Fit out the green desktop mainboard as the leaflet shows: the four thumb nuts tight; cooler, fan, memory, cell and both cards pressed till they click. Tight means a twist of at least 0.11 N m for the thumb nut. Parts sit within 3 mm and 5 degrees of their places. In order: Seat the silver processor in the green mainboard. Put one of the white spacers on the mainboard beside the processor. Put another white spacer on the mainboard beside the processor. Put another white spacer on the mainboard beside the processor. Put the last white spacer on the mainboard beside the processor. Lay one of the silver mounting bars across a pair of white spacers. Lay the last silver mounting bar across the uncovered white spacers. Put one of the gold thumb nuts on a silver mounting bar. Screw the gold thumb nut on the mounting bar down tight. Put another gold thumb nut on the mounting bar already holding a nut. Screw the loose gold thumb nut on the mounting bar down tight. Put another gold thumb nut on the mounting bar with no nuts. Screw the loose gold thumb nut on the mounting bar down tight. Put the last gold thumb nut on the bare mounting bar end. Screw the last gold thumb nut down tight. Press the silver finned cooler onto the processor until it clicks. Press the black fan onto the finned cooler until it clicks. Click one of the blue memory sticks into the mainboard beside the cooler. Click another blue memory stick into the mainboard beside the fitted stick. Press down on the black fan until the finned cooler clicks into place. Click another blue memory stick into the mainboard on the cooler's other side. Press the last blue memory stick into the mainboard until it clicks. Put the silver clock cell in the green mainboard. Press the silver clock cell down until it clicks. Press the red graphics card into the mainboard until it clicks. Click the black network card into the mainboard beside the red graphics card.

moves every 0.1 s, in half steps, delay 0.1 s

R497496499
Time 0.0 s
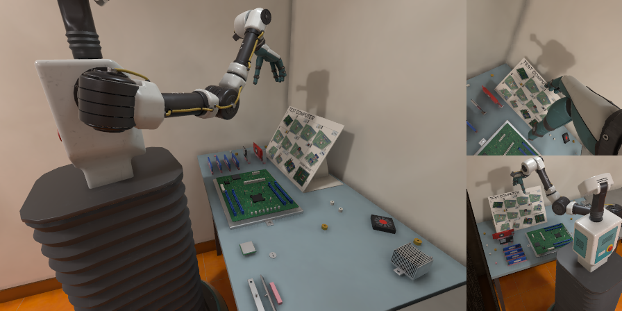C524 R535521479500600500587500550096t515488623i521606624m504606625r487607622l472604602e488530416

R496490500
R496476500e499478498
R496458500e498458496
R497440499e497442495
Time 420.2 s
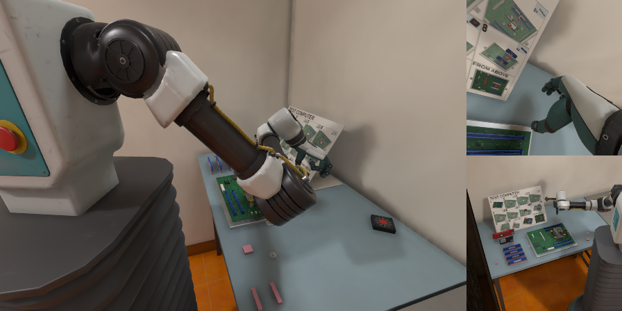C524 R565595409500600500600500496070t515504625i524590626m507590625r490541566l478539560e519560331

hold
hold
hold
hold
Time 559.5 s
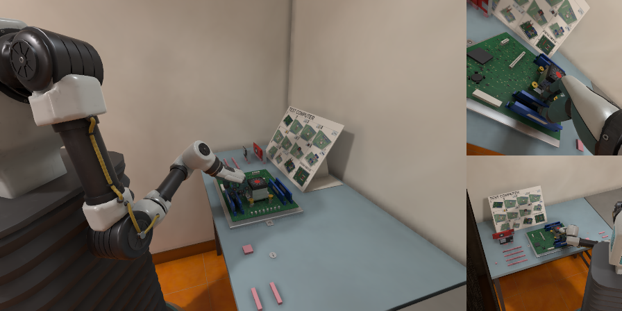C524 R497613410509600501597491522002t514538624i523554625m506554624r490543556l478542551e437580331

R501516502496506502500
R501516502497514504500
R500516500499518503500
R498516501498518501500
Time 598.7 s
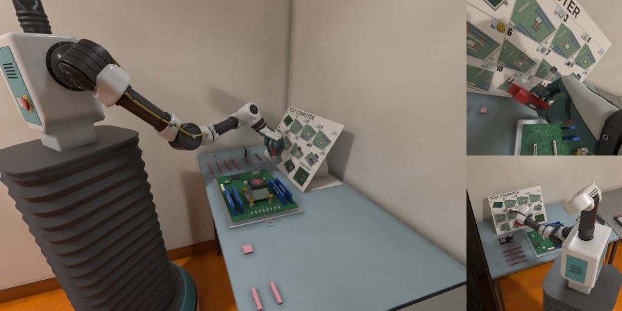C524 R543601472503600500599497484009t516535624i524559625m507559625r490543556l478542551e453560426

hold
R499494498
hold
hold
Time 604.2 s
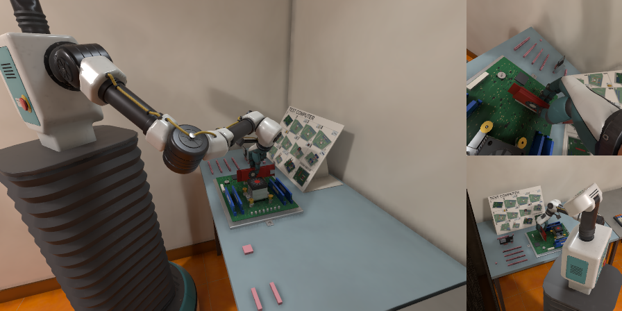C524 R519606444501600501475499597009t516535624i524558625m507558625r490543556l478542551e467549369

R497520499
R498520501
R497522499
hold
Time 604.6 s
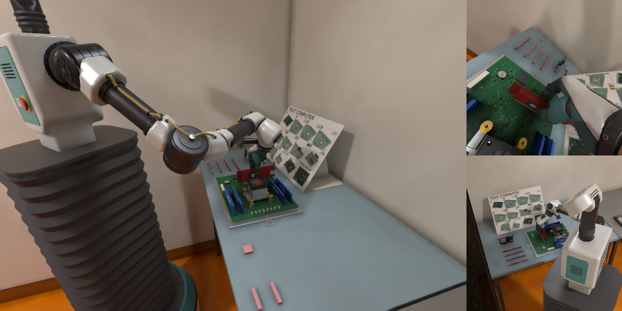C524 R519607444501600501474500597008t516535624i524558625m507558625r490543556l478542551e467550370

hold
hold
R497512499
R497504499
R497498499
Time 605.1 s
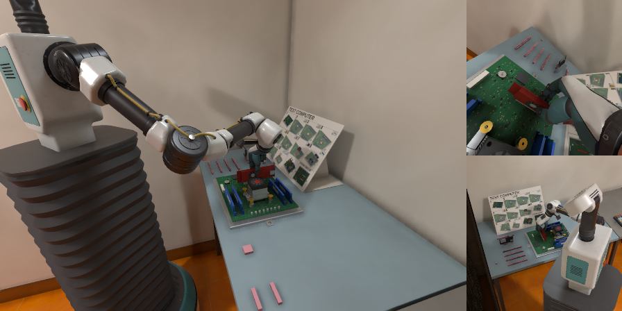C524 R519607444501600501474500597008t516535624i524558625m507558625r490543556l478542551e467550371

R497492499
hold
hold
hold
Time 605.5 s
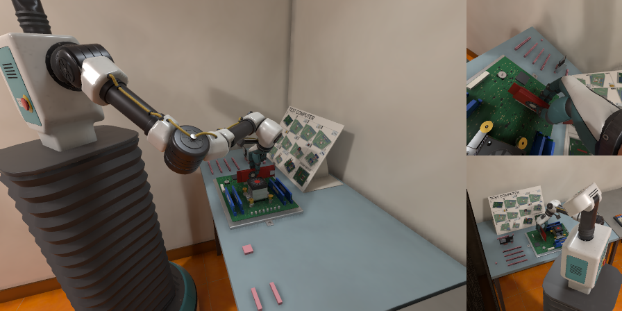C524 R519607444501600500475500597009t516535624i524559625m507558625r490543556l478542551e467550370

hold
R498494501
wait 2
Rt500511497i499496499m499495498
Rt499500500i500499500m500499500
Rt500498500i500502500m500502500
Rt500496500i500504500m500504500
Rt500494499i500507499m500508499r500499502l500499501
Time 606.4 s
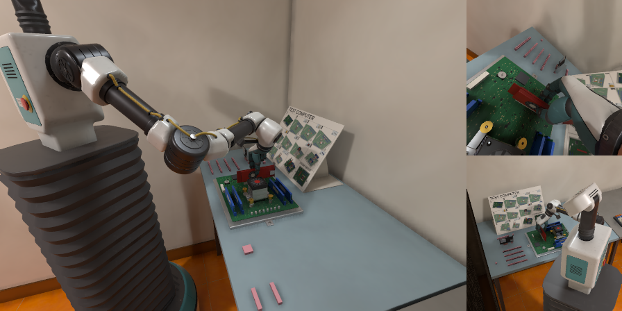C524 R519607444501600500475500597012t516533625i524560625m507559626r490543556l478542551e467550370

Ri500505500r500500504l501498505
Rm500504500r500499504l500499504
Rt499499500m499500500r500499503l501498504
Rr500497504l500499504
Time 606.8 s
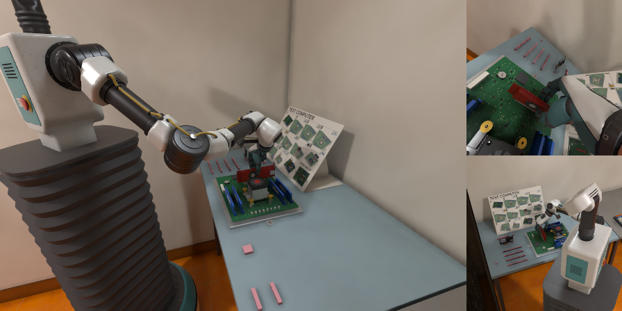C524 R519607444501600500475500597025t516527624i524566625m507567625r490542560l478540554e467550370

Rr500498504l501500504
hold
Rr500500502
R497486499r500500502l500500501
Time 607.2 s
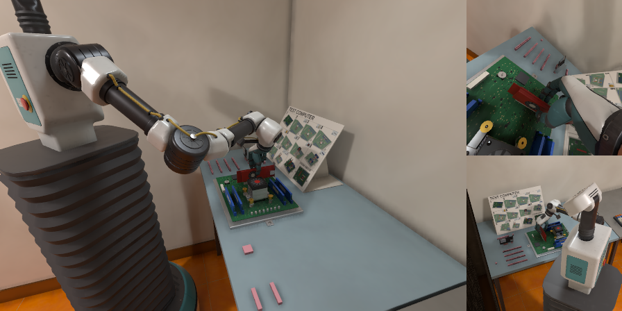C524 R519607444501600500475500597025t515527624i524566625m506566625r490540564l479539559e467550370

R497468499
R498446505500508500500t500502500i499499500m500499500
R497432517500520500500t501508498i499496499m500497499r500501498l500500498
R494438538502534499500t500503500i499499500m500499500r500501500l501500500
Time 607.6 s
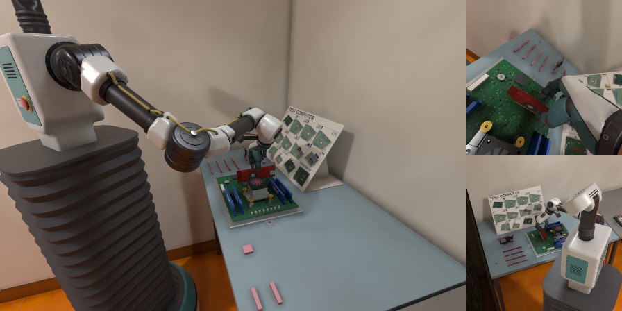C524 R519602444501600500476500597024t515527624i524566625m506566625r490540566l478539560e468547367

R491466564502546499500t501507498i500496499m500496499r500500498l501500498
R487494584502556499500t500496501i500502501m500501501r500500501l500500501
R487506593502560499500
R488508595502560499500
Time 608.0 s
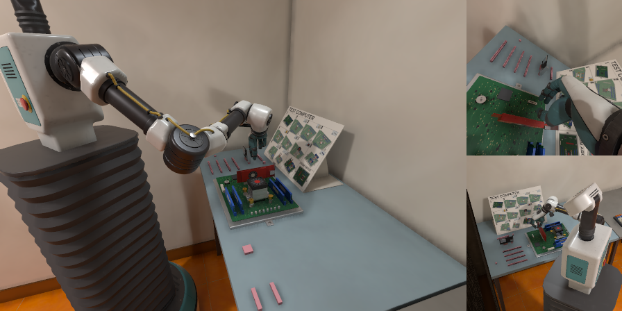C524 R518594454501600501504499600015t516533623i523563625m506563624r490540565l479539558e466551370

R489506594502560499500
R489508594502560499500
R489508592499560498500
R487510593499560498500
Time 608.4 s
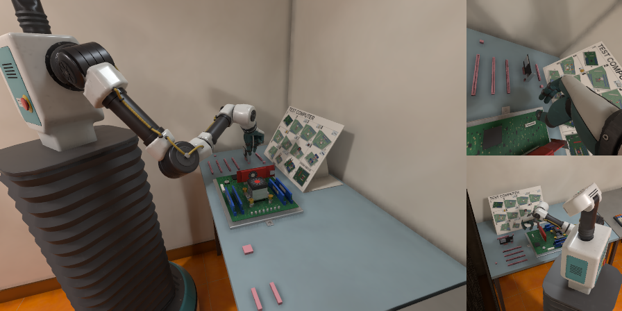C524 R516596472501600502544498590022t515528624i523565626m506565625r490540566l478539560e454567392

R485508594499562498500
R485508594499562498500
R487508593499560498500
R487510593501558497500
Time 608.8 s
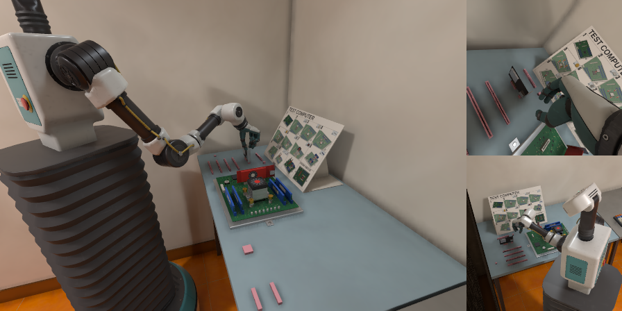C524 R515598490502600501576498565022t515528624i523565626m506565625r490540566l478539560e441570419

R486512591501558497500
R487516575499550498500
R490522549499534498500
R492522526499520498500
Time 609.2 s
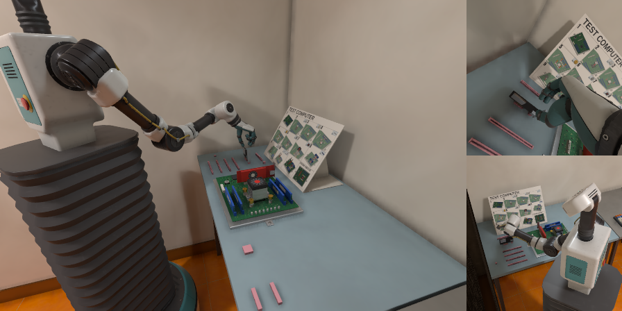C524 R513601507503600501595497532022t515528624i523565626m506565625r490540566l478539560e435563439

R495512509
R496500502
hold
hold
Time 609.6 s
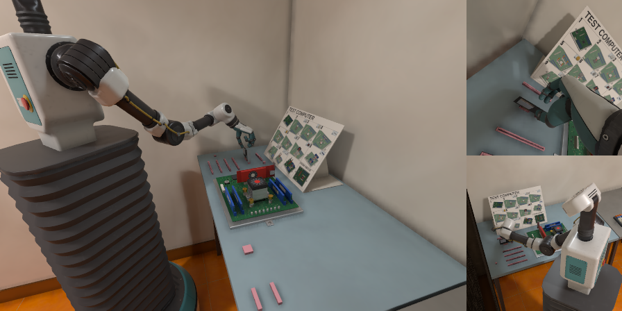C524 R512604510503600500597497524022t515528624i523565626m506565625r490540566l478539560e434560443

hold
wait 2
R498512501
R498526501500498500500
R498534501
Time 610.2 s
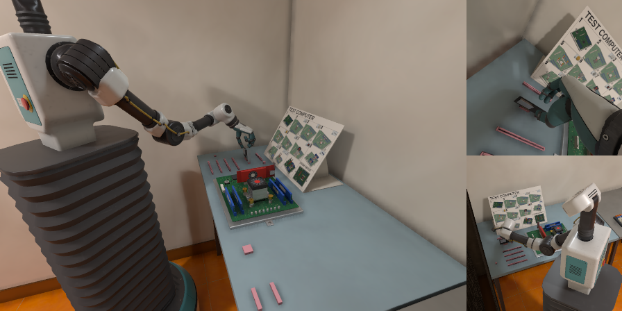C524 R512605511503600500597497524022t515528624i523565626m506565625r490540566l478539560e434560443

R497528499
R497520499
R497514499
hold
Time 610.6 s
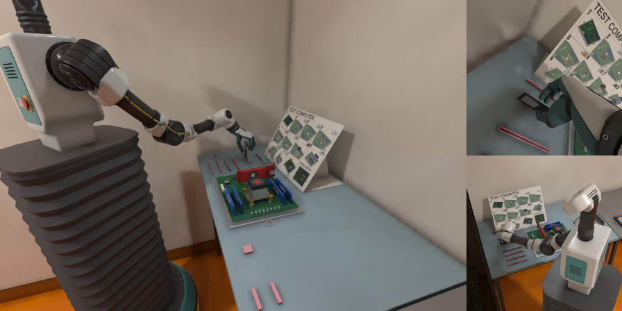C524 R512612511503600500597497525022t515528624i523565626m506565625r490540566l478539560e434560443

hold
hold
Rt500505500i500494500m500495500
hold
Ri500494500m500495500
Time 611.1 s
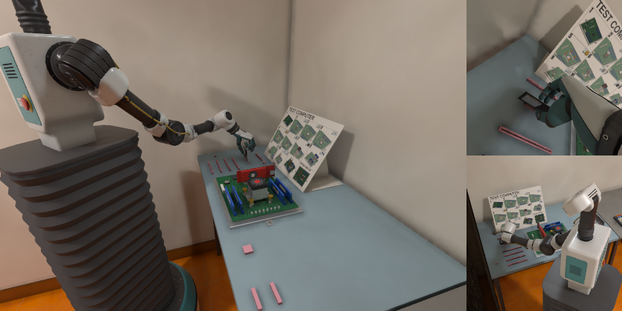C524 R512613511503600500597497525020t515529624i523564626m506564626r490540566l478539560e435560443

Rt499504500i500494500m500495500
Ri500494500m500495500
Rt500504500i500493499m500495499
Rt500504500i500495499m500494499
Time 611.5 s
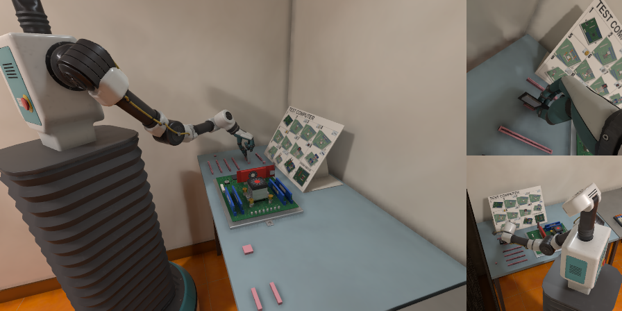C524 R512613511503600500597497525007t515535624i523556626m506557626r490540566l478539560e435560443

Rt500504500i500499499m500495500
Rt500504500
Rt500503499i499496499m500499499
Rt501510496i498492498m500496497r500500498l501500498
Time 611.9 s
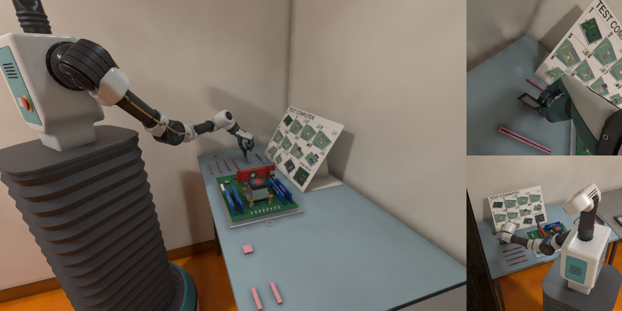C524 R513613511503600500597497525001t515538625i524555626m506552626r490540566l478539560e435560443

R497498499t502517493i497488496m499492495r500500497
Rt502519492i497488495m499490495l501500497
Ri497487495r500500497
Rr500500497l501500498
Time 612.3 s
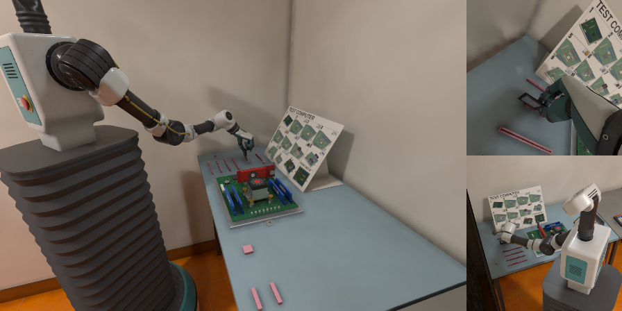C524 R513613511503600500597497525000t515540624i523553626m506551625r490540563l479539557e435560443

Rt503519492i498488495r500500497l500500498
Rr500500497l500500498
R497494499
R496480497500498500500t502519492r500501497l500501498
R497466495500492500500
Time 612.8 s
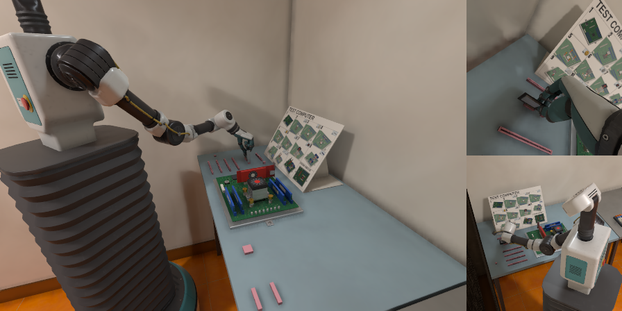C524 R513613511503600500597497524000t515540624i524553626m506551625r490540559l479539554e435560443

R504454476500472500500
R507460454500454500500r500501499l500501498
R512472437498442501500
R514480436499440503500
